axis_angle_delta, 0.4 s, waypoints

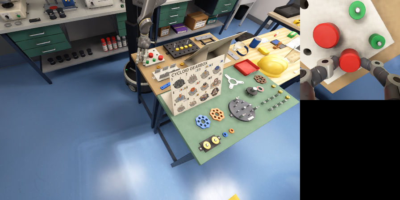R 296 -371 871, 0 -1 -100, 38 -93 1, 37, tips 0 -32 175, 30 114 165, 0 29 178, -30 114 166. Base. Camera 852 -1098 1588, -29 45 -84, 81 59 4

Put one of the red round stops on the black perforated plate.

position: 0.7 1.1 3.7; rotation: 0.53 -0.46 0.71 0.8; gripper: 2.2; thumb: 0.0 1.2 -0.3; index: 0.0 -1.3 0.8; middle: 0.0 -1.8 -0.5; ring: 0.0 -1.3 0.8
base: 0.0 0.0 0.0
